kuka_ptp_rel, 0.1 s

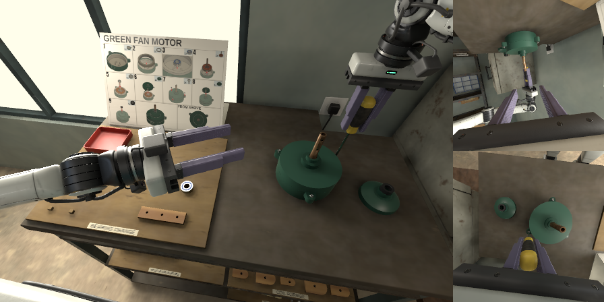R joints 100 24 -101 57 -79 89 -149, 603 -209 177, 0 -1 -100, -2 100 -1, 29. L joints 26 68 -53 130 -157 -2 -145, 437 70 224, 54 -84 -6, 84 54 0, 60. Torso joints 367. Base. Head 12 49. Camera 146 16 534, 64 14 -75, 21 -98 0

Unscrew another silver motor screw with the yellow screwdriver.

R: PTP_REL {A1 0.01, A2 0.04, A3 -0.01, A4 0.05, A5 0.01, A6 -0.02, A7 0.01}
R: GRIP(0.0)
L: PTP_REL {A1 -0.01, A2 -0.02, A3 0.02, A4 0.03, A5 -0.01, A6 0.05, A7 -0.01}
